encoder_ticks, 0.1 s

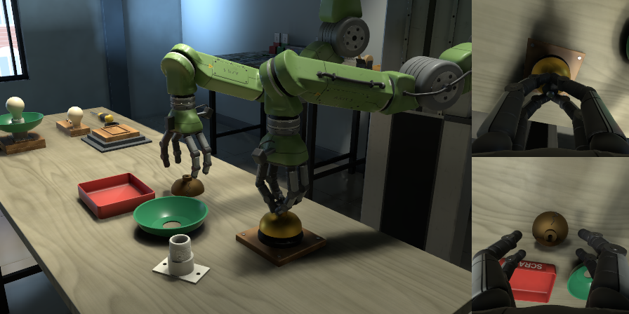R joints 26 -16 54 70 127 138 11, 431 -367 70, 0 0 -100, 0 100 0, 89, tips 19 -53 147, 18 52 147, -18 53 147, -18 -52 147. L joints -30 -6 65 43 134 128 -101, 471 -29 86, 0 1 -100, 8 -100 -1, 0, tips 19 5 145, 18 -6 146, -18 -5 145, -18 6 146. Torso joints 767. Base. Camera 1129 482 480, -68 -65 -33, -69 72 0
2342,1870,2660,2845,3497,3622,2178,89,19,-53,147,18,52,147,-18,53,147,-18,-52,147,1703,1980,2786,2539,3573,3505,903,0,19,5,145,18,-6,146,-18,-5,145,-18,6,146,767,0,0,2048

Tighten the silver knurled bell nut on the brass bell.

2342,1870,2660,2845,3497,3622,2178,89,19,-53,147,18,53,147,-18,53,147,-18,-52,147,1705,1972,2825,2492,3591,3481,612,0,19,-5,140,18,12,136,-18,11,137,-18,-12,137,767,0,0,2048
